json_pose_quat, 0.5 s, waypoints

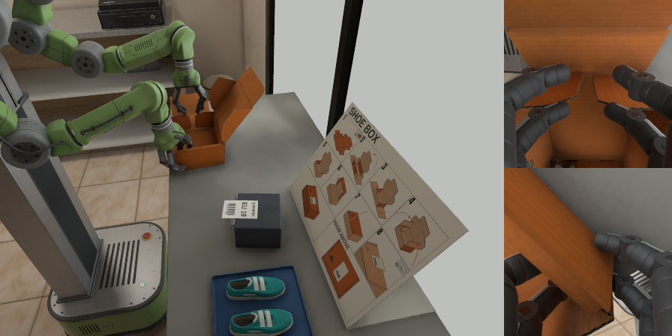R 391 -94 22, 18 9 -98, -64 -75 -19, 12, tips 18 -15 144, 18 13 143, -18 13 145, -18 -7 142. L 438 142 79, 0 -11 -99, 100 3 -1, 34, tips 18 27 145, 18 -23 144, -18 -24 144, -18 23 144. Base. Camera 483 -938 658, 12 77 -63, 98 -18 -2
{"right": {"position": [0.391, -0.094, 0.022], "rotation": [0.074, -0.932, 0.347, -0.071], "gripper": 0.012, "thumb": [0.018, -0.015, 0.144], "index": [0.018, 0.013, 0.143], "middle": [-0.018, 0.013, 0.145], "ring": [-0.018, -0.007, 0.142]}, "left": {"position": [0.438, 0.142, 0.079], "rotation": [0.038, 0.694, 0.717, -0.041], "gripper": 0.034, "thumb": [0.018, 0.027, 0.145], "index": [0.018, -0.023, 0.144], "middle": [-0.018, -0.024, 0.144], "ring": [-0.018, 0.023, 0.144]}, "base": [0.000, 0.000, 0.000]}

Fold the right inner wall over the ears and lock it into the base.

{"right": {"position": [0.390, -0.094, 0.018], "rotation": [0.076, -0.932, 0.347, -0.070], "gripper": 0.000, "thumb": [0.019, 0.004, 0.134], "index": [0.017, -0.014, 0.128], "middle": [-0.019, -0.015, 0.130], "ring": [-0.019, 0.021, 0.124]}, "left": {"position": [0.439, 0.142, 0.074], "rotation": [0.040, 0.698, 0.714, -0.040], "gripper": 0.049, "thumb": [0.018, 0.032, 0.147], "index": [0.018, -0.033, 0.147], "middle": [-0.018, -0.033, 0.147], "ring": [-0.018, 0.034, 0.146]}}
